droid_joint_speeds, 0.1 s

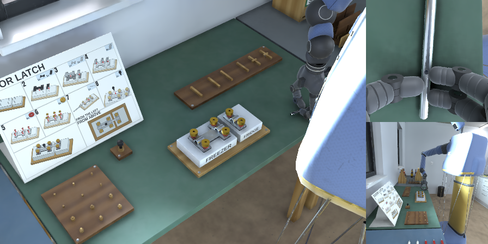R joints 63 79 -121 129 -42 -37 -23, 295 -447 4, 0 0 -100, -84 54 0, 4, tips 0 -15 158, 15 11 160, -15 11 160. Torso joints 878. Base. Camera 48 766 1111, 36 -61 -71, -86 -52 1

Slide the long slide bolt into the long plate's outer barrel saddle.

[0.00, 0.00, 0.00, 0.00, 0.00, 0.00, 0.00, 1.00, 0.000, 0.000, 0.000, 0.000, 0.000, 0.000, 0.000, 0.000, 0.000, 0.000, 0.000, 0.000, 0.00]
